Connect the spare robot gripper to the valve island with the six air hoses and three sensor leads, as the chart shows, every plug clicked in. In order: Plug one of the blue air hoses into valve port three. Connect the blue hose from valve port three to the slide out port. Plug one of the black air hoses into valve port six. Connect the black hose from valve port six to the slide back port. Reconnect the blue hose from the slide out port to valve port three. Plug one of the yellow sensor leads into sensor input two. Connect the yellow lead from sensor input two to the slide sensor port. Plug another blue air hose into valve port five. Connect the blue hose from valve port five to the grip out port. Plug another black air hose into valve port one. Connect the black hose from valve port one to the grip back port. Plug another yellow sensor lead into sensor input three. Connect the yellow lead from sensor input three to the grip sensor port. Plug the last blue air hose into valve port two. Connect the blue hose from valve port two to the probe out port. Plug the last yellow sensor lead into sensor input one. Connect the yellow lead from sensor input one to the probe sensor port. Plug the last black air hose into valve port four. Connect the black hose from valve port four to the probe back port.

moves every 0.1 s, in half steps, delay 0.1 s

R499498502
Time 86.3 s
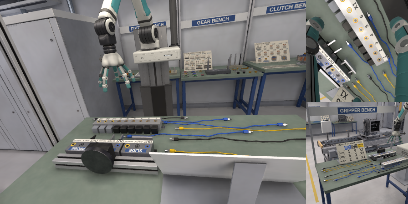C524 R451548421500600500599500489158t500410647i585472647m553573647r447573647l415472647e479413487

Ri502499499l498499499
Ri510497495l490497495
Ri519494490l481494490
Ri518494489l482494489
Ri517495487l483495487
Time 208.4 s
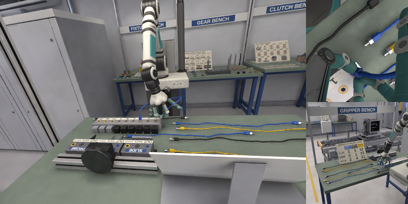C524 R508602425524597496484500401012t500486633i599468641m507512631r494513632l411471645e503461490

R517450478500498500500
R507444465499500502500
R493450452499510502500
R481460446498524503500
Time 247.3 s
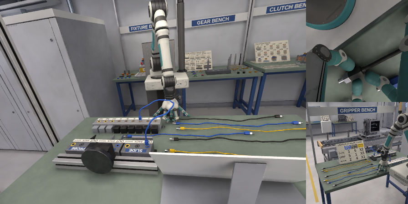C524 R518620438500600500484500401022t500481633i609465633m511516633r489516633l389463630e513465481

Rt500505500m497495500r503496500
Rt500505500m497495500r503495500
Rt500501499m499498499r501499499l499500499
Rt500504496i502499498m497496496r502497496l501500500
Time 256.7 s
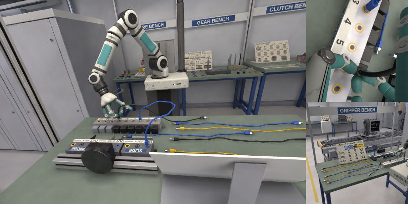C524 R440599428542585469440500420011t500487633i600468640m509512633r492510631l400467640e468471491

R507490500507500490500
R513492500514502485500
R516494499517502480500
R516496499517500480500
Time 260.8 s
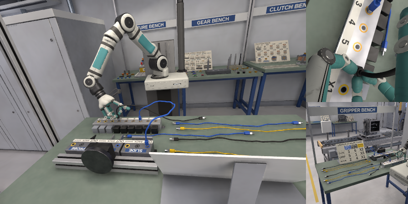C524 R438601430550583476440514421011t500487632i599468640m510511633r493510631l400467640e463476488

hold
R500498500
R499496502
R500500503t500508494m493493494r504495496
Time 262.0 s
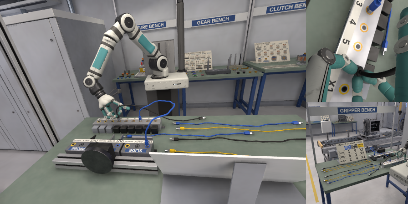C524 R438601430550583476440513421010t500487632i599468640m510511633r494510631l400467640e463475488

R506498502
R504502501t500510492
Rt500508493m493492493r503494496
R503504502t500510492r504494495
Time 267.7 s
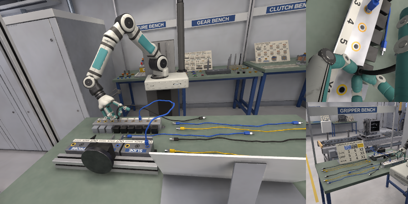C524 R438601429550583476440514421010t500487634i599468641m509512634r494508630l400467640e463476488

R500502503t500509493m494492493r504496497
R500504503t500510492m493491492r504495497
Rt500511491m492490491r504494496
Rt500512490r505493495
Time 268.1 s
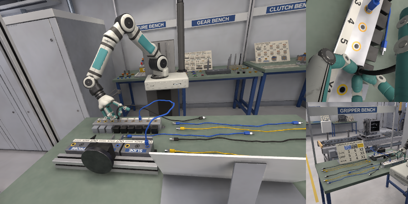C524 R438601429550583476440514421010t500487634i599468641m509512634r494508630l400467640e463476487

Rm491489490
R500498503
R501500506
R501498506
R504496505
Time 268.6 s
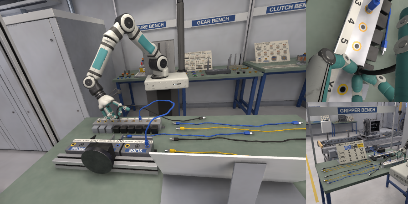C524 R438601429550583476440514421010t500487634i599468641m510512634r494508630l400467640e463476488

R503498502
R502502501t500510492m493492492r503495497
R500504503
Rt500511491m492491491
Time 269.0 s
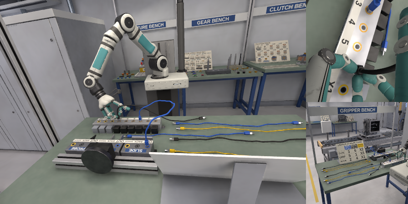C524 R438601430550583476440514421010t500487634i599468641m510511634r495508630l400467640e463476488

R502502501m491490491r504494496
Rt500513489m490489490r504493495
R503500502
hold
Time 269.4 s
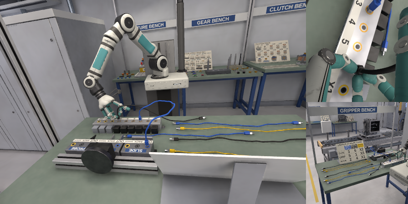C524 R438601430550583476440514421010t500487634i599468641m510511634r495508630l400467640e463476488

R505498504
R506496502
R506498502
R503502502t500512490
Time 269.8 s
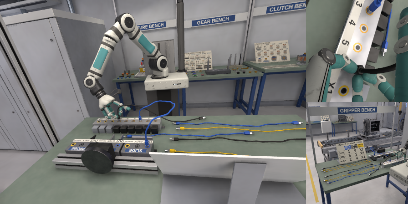C524 R439601430550583476440513421009t500487634i599468640m510511634r495508630l400467640e463475488

Rt500510492m492491492r502495497
R500504503t500511491m491490491r503494497
Rt500512490m491490490r504494496
Rt500513489r504493495
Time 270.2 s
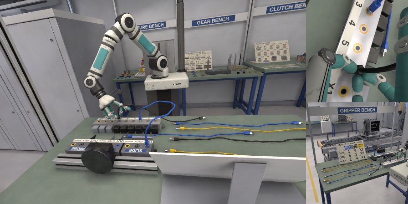C524 R439601430550583476440513421009t500487634i599468640m510511634r495508630l400467640e463476488

R502500501m490489490
R504498501
R504500498
R503498500t500512490m491490490r503494496
R503496500t500510492m492491492r502495498
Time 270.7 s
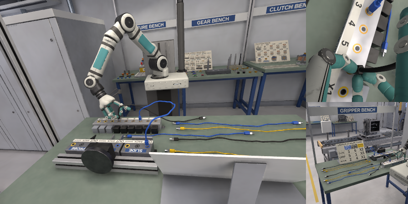C524 R439601429550583476440514421009t500487634i599468640m510511635r495508629l400467640e463476488

R503500500
R503502500m493492492r502496498
R502504501m493491492
Rt500511491m492490491r503495497
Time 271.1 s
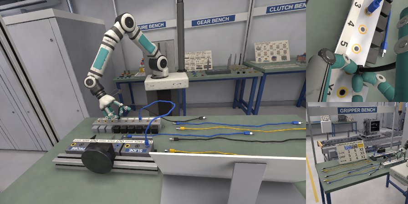C524 R439601429550583476440514421009t500487634i599468640m509512635r495508629l400467640e463476488

R499502502t500513490m491489490r504494496
R500500500t500513489
R500500497
R498500499m491489489
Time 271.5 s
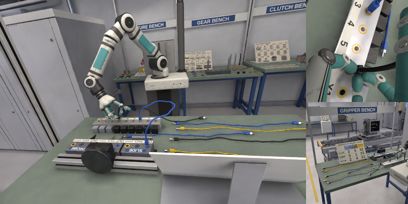C524 R439601429550583476440514421009t500487634i599468640m509512635r495508629l400467640e463476487

R498498499
R497498498
hold
R498496499
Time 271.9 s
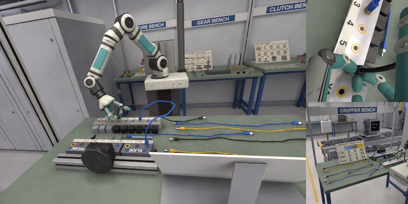C524 R439601429550583476440514421009t500487634i599468640m509512635r495508630l400467640e463476487

R498498499
R499500502t500512490m492489490
R499502502t500510492m493490492r503495497
R502504501t500511491m493490490r504495496
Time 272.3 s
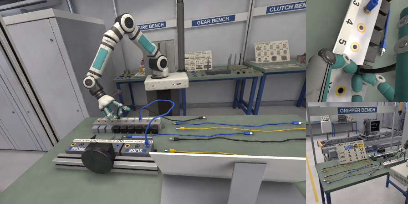C524 R438601428550583476440514421009t500487634i599468640m509512635r494508630l400467640e463476487

Rt500512490m492489489r505494495
R502502504t500513490m492488489
R499500504
R498498503
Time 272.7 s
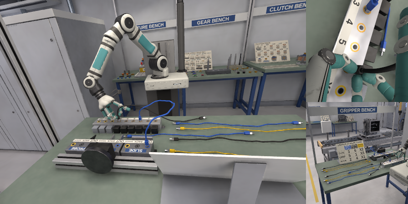C524 R438601428550583476440514421009t500487634i599468640m509512635r495508630l400467640e463476487

hold
R499498502
R498498503
Rt500512490m492489490
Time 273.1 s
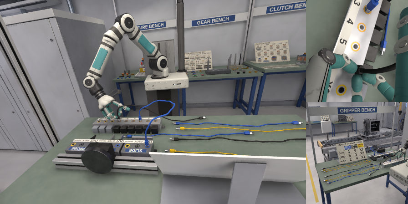C524 R438601429550583476440514421009t500487634i599468640m509512635r494508630l400467640e463476487

R499502502
Rt500513489m492488489r505493495
R500502503
hold
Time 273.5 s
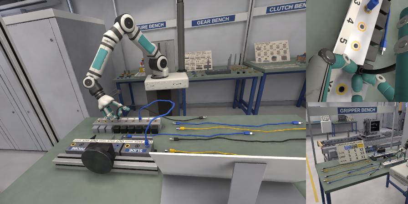C524 R438601429550583476440514421009t500487634i599468640m509512635r495508630l400467640e462476487

hold
R500500503
hold
R499498504
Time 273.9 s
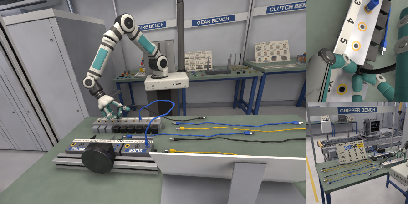C524 R438601429550583476440514421009t500487634i599468640m509512635r495508630l400467640e463476487

R498496506
R501498506
R502502501t500512490m491489490r504494495
R502504501t500511491m492490491r503495496
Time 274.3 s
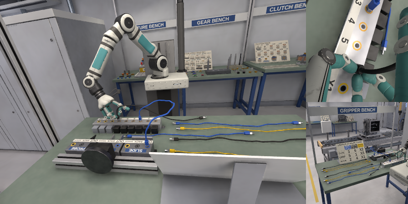C524 R438601429550583476440514421009t500487634i599468640m510512635r495507630l400467640e462476488

Rt500512490m491489490
R500502500t500513489m491488489r504494495
R500500500
R499498504
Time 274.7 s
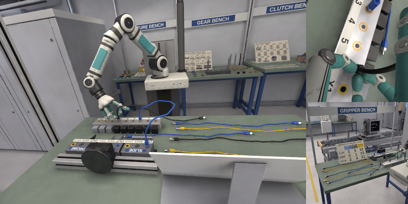C524 R438601429550583476440514421009t500487634i599468640m509512635r495507630l400467640e462476488

R502498504
R503500502
R502502501t500511492m492490491r503495497
R500504503
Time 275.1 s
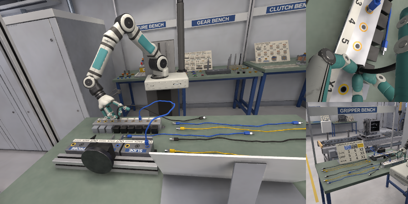C524 R438601430550583476440514421009t500487634i599468640m510512635r496507630l400467640e463476488

Rt500512490m491489490r503494496
Rt500514489m491488489r504494495
R502500501
R502500504
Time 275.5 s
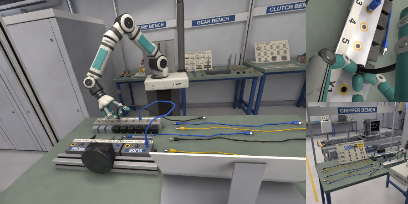C524 R438601430550583476440514421008t500487634i599468640m509512635r496507630l400467640e462476488

hold
R500502503
R502504501
hold
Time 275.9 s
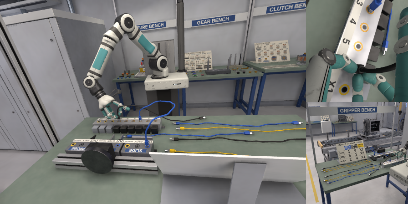C524 R438601430550583476440514421008t500487634i599468640m509512635r496507630l400467640e462476488

hold
R503500502
hold
R503502502
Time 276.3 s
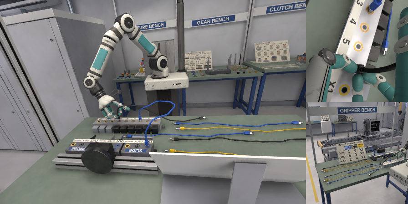C524 R438601430550583476440514421008t500487634i599468640m509512635r496507630l400467640e463476488

R502504501
hold
R502506501
hold
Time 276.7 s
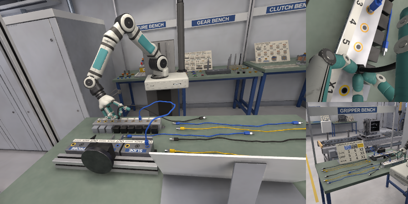C524 R438602430550583476440514421008t500487634i599468640m509512635r497507630l400467640e462476488

hold
hold
R502502501t500512490m491489490r502495497
R503502500500500503500t500509492i504499497m493492492r500498499l496499497
R508506496504498518500t500500497i507498494m498498496r495504503l492498494
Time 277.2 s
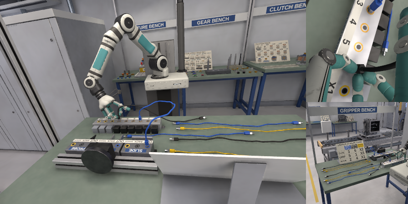C524 R438602430550583476440513421008t500487634i600468640m509512635r497506629l400467640e463476488

R512512494507498533500t500493499i513496489m503504498r491510504
R510516497510498543500t500488500m506507498r489514504
R504512501509498542500t500487500i510497491m508510499l496499496
R502504501505498526500t500493500i506498495m504506500l496499496
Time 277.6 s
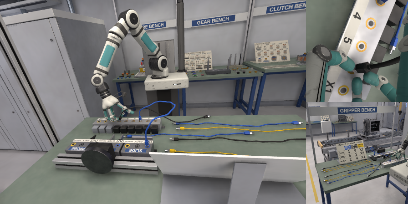C524 R439605429526595482439502421030t500476633i609465633m514518632r487518633l393465634e472470488

R499500502t500504500m498498500r502498500l494498495
Rm497497500r503496500
Rt500506500m497496500r503496500
Rt500505500m497496500r503496500
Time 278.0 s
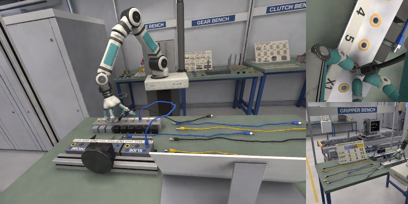C524 R438605429522596483439500420026t500480633i612464630m513518632r488516633l389464631e473470488

Rt500505500m497496500r503496500
Rt500505500m497496500r503496500
Rt500505500m497496500r503495500
Rt500505500m497496500r503495500
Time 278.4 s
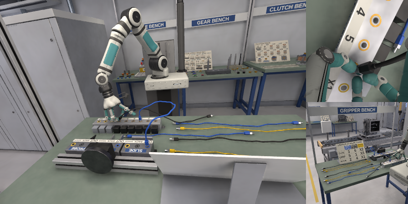C524 R438605429522596483439500420014t500486633i612463629m509513633r492512633l389464631e473470488

Rt500503500m499498500r503495500
Rt500500499m500499499r504495499
Rr504495500
Rt500506496i499500501m496495496r503497496l499500499
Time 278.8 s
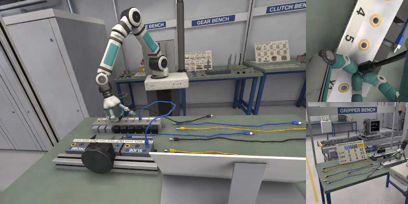C524 R438605429522596483439500420010t500486633i613463629m510513634r495506634l389464631e473470488

Rt500510494i495502504m494492494r504495494l503501502
Rt500511493i494502505m494492493r504495493l506502505
Ri494502505m494491493l507502505
Ri494502505l504501503
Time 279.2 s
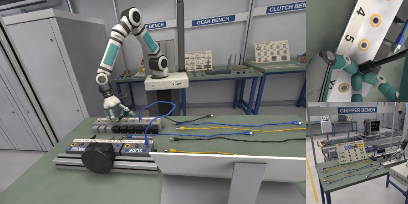C524 R438605429522596483439500420008t500488634i607465634m509513634r495506631l397467638e473470488

Ri494502505r504496496l502500501
Ri494502504
Ri494502504l499500499
Ri494502504
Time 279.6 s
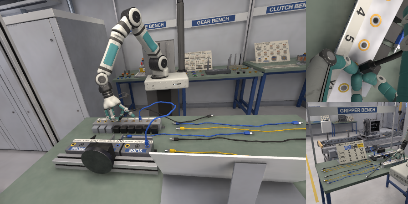C524 R438605429522596483439500420008t500488634i600467639m509513634r495505631l404469642e473470488

Ri494502504
Ri494502504
hold
R498496503500498500500
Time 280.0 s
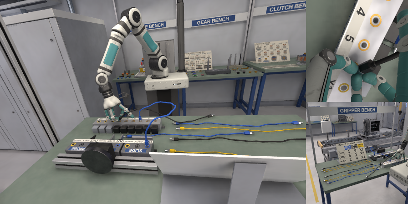C524 R438605429522596483439500420008t500488634i594469643m509513634r495505631l405469643e473470488

R492496504500496503500
R487496508502490507500
R483498510506484512500
R482500511508478513500
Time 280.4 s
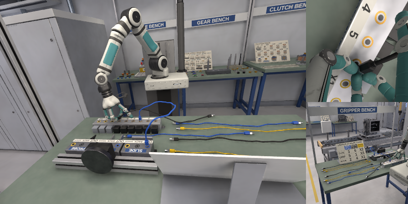C524 R436605431519597487446499416008t500488634i593469644m509513634r495505631l405469643e473470488

R482502511509476514500t500511492m493490492r505495496
R486502509509480512500t500512491m493489491r505494495
R491502506506486509500t500512490i501500499r505494494l496498497
R496500505502492504500t500507492i506499496m495492492r502498496
